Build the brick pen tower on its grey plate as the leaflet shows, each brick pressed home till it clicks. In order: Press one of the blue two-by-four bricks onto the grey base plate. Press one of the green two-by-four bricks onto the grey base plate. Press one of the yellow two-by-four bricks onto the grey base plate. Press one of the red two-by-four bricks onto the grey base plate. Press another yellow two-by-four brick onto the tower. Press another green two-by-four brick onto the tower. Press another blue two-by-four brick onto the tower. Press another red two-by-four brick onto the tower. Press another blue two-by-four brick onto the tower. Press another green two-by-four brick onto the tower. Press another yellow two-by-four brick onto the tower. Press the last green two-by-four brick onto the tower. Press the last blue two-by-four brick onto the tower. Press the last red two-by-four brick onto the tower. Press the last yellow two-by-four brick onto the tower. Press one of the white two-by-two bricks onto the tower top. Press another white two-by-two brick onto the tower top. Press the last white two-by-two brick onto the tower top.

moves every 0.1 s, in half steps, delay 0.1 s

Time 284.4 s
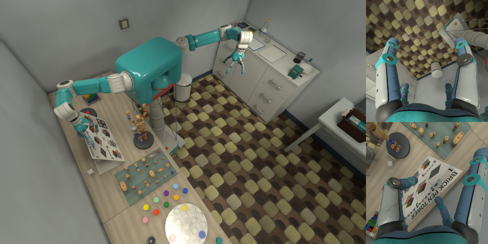C558 R385739374528596495417522449052t500467623i596500609m500533623r408500612e340719440 L602701491500600500434500425126t500573623i573500623m500427623r427500623e589680554

R549436406497446510500
R547452403499440508500
R543492403501442508500
R535536404501450508500
R521572416501464506500
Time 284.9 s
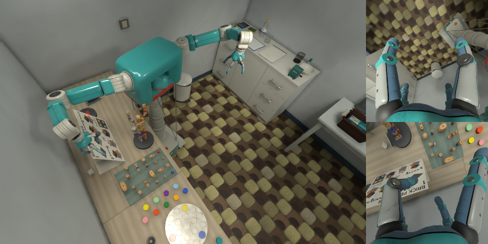C558 R398730348519598507452516414052t500467623i596500609m500533623r408500612e348702403 L602701491500600500434500425126t500573623i573500623m500427623r427500623e589680554

R512592429503478504500e537502446
R505598444503488504500
R500596454503494504500
R495590463503500504500
R492586471501506504500
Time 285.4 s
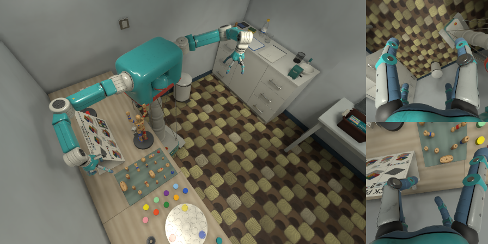C558 R400755330513598514465518408052t500467623i596500609m500533623r408500612e359699388 L602701491500600500434500425126t500573623i573500623m500427623r427500623e589680554

R487586476501510504500
R482588481503514506500
R474594486503520508500
R467602494503526508500
R455604506503532510500
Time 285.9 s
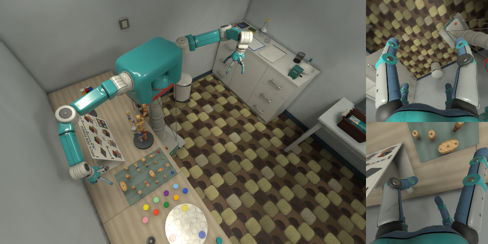C558 R395780324509598516452518414052t500467623i596500609m500533623r408500612e365704381 L602701491500600500434500425126t500573623i573500623m500427623r427500623e589680554

R447596517501534510500
R442580527501532510500e487532518
R441566532499528508500e483518520
R443550535497522506500
R444540539497520506500
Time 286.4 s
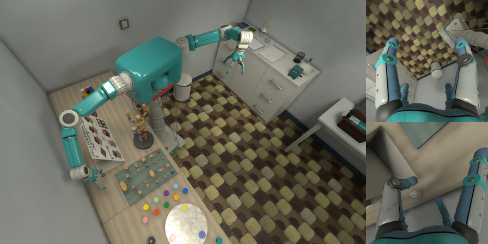C558 R381803330505599515428514432052t500467623i596500609m500533623r408500612e363716384 L602701491500600500434500425126t500573623i573500623m500427623r427500623e589680554

R446532539497518506500
R448530541499514504500
R446524541498512502500
R448518541498510502500
R459512537497508504500
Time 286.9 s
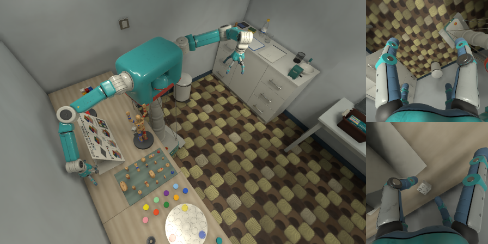C558 R366812341503599512418510443052t500467623i596500609m500533623r408500612e356717392 L602701491500600500434500425126t500573623i573500623m500427623r427500623e589680554

R470508526498506502500
R484504512
R496502503
hold
hold
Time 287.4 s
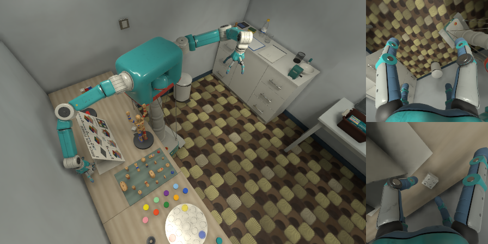C558 R360814346503599511416508446052t500467623i596500609m500533623r408500612e353716396 L602701491500600500434500425126t500573623i573500623m500427623r427500623e589680554

hold
hold
R501522496t500504500m500496500
R501546494502498502500t500505500m500495500
R501548496t500505500m500495500
R500536500t500505500m500495500
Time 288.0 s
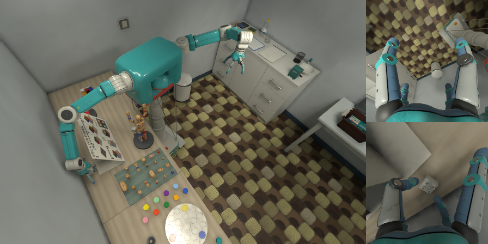C558 R361821345502599511417508445045t500471623i596500609m500530623r408500612e355721396 L602701491500600500434500425126t500573623i573500623m500427623r427500623e589680554

R500520502t500505500m500495500
R500508500t500505500m500495500
Rt500505500m500495500
Rt500505500m500495500
Rt500505500m500495500
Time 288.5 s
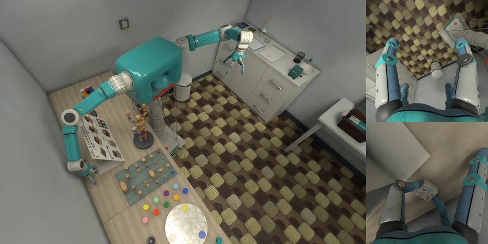C558 R361825345502599512417508445032t500478623i596500609m500523623r408500612e357727395 L602701491500600500434500425126t500573623i573500623m500427623r427500623e589680554

Rt500501499m500498499
Rt500510495i499500501m500484492r497500498
Rt500519488i497500503m500471482r499500500
R500496502t500525484i494500505m500464475r503500502
R500480502i493500505m500466477r506500504
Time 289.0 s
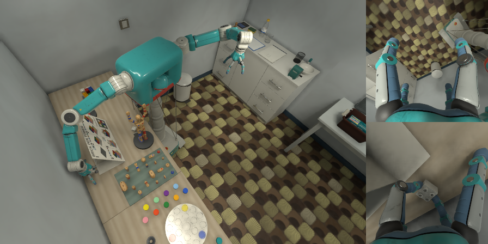C558 R361825345502599512417508445026t500481622i594500610m500521622r407500611e357727395 L602701491500600500434500425126t500573623i573500623m500427623r427500623e589680554

R502462498t500523486i494500504r506500504
R511448491500498500500i495500504m500466477r503500502
R522442485500494500500i494500504
R531442478498490498500
R536446473498488498500
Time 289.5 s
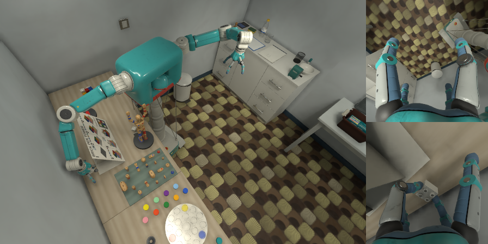C558 R364814342501599511419508442025t500482622i586500617m500520622r417500619e355718394 L602701491500600500434500425126t500573623i573500623m500427623r427500623e589680554

R538446469498486498500i496500502r498500499
R538446469498484498500i496500502
R537442467499480496500i496500502e515466476
R537438463499476496500i496500502e517468476
R535436462499472496500
